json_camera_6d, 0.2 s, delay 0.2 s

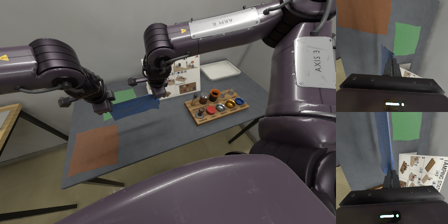R -62 -91 541, -15 21 96, -33 -93 15, 2. L -258 -31 498, -15 21 97, -32 -93 15, 2. Base. Camera 658, 0 -58 -81
{"right": {"position": [-0.062, -0.091, 0.541], "rotation": [-0.931, 0.295, -0.213, -0.330, -0.932, 0.153], "gripper": 0.002}, "left": {"position": [-0.258, -0.031, 0.498], "rotation": [-0.935, 0.289, -0.204, -0.322, -0.934, 0.153], "gripper": 0.002}, "base": [0.000, 0.000, 0.000]}

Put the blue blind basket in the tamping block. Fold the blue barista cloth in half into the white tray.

{"right": {"position": [-0.061, -0.091, 0.541], "rotation": [-0.932, 0.294, -0.213, -0.329, -0.932, 0.153], "gripper": 0.002}, "left": {"position": [-0.258, -0.031, 0.498], "rotation": [-0.935, 0.287, -0.207, -0.321, -0.935, 0.152], "gripper": 0.002}, "base": [0.014, -0.035, -0.006]}
